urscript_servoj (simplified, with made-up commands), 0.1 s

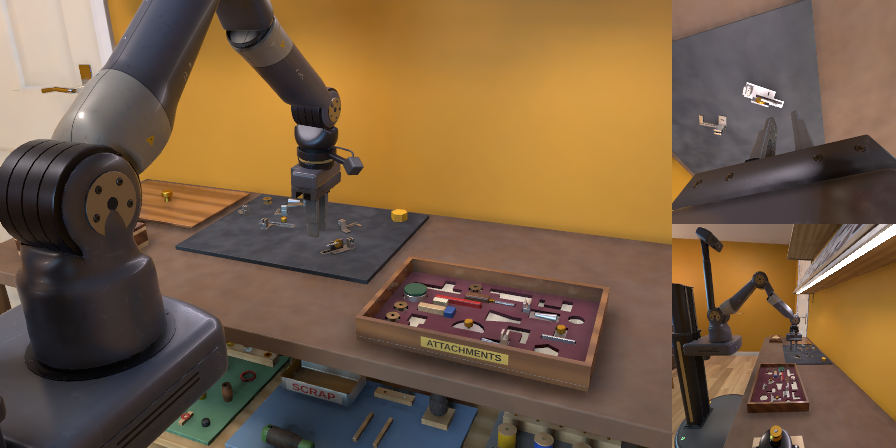R joints 1 56 75 5 49 -97, 577 2 65, 0 6 -100, -100 -5 0, 23. Torso joints 528. Base. Camera -373 -537 515, 82 43 -38, 44 -89 -6
servoj([0.0238, 0.9757, 1.3170, 0.0847, 0.8556, -1.6979])
rq_move(201)
set_torso([0.528])
set_base([0.000, 0.000, 0.0000])

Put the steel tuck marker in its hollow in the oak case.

servoj([-0.0871, 1.0299, 1.1998, 0.0575, 0.9114, -1.5785])
